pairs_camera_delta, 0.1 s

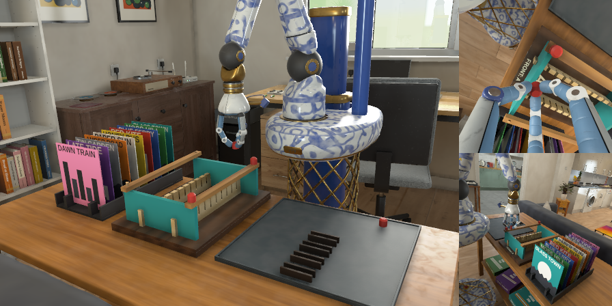R 18 -32 1186, 4 96 29, -53 27 -80, 14, tips 0 -15 146, 14 8 146, -13 8 146. Base. Camera 502, -4 -95 -30

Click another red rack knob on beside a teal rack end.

position x=-45 y=-7 z=+26 rotation rx=+0.4 ry=-0.1 rz=+0.5 grip=-14 thumb thumb_x=+0 thumb_y=+11 thumb_z=-5 index index_x=-14 index_y=-8 index_z=-8 middle middle_x=+14 middle_y=-8 middle_z=-8 | base forward=+0 left=+0 turn_left=+0.0
